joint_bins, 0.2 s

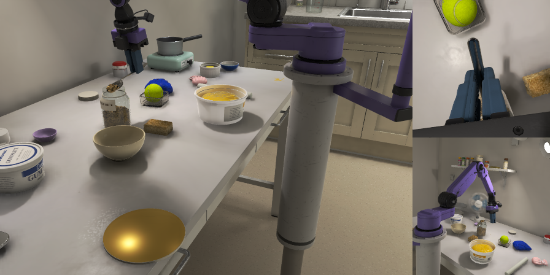R joints 31 14 44 95 -17 44 -72, 378 -393 158, -16 -13 -98, -64 77 0, 10. Camera 573 744 462, -32 -84 -43, -94 35 0

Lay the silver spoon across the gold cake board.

140 128 129 131 166 119 88 0
